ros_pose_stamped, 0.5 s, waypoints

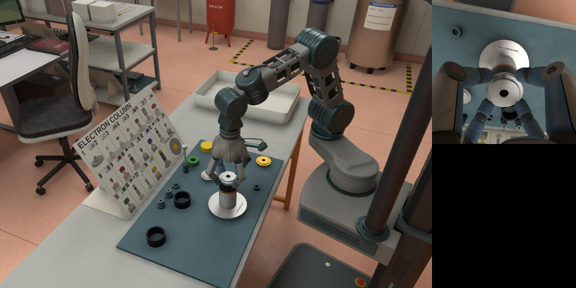R 363 260 148, 0 0 -100, 38 93 0, 53, tips 0 -35 157, 36 0 157, 0 36 157, -36 0 157. Camera -106 949 890, 48 -64 -59, -80 -60 0
pose: {position: {x: 0.3635, y: 0.2596, z: 0.1484}, orientation: {x: 0.192, y: 0.981, z: 0.000, w: 0.001}}
gripper: {position: 0.0525}
thumb: {thumb_x: 0.0000, thumb_y: -0.0351, thumb_z: 0.1567}
index: {index_x: 0.0356, index_y: 0.0000, index_z: 0.1569}
middle: {middle_x: 0.0000, middle_y: 0.0364, middle_z: 0.1570}
ring: {ring_x: -0.0362, ring_y: 0.0000, ring_z: 0.1572}

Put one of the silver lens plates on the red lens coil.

pose: {position: {x: 0.3636, y: 0.2597, z: 0.1478}, orientation: {x: 0.192, y: 0.981, z: -0.001, w: 0.000}}
gripper: {position: 0.0635}
thumb: {thumb_x: 0.0000, thumb_y: -0.0406, thumb_z: 0.1567}
index: {index_x: 0.0406, index_y: 0.0000, index_z: 0.1569}
middle: {middle_x: 0.0000, middle_y: 0.0414, middle_z: 0.1571}
ring: {ring_x: -0.0412, ring_y: 0.0000, ring_z: 0.1572}
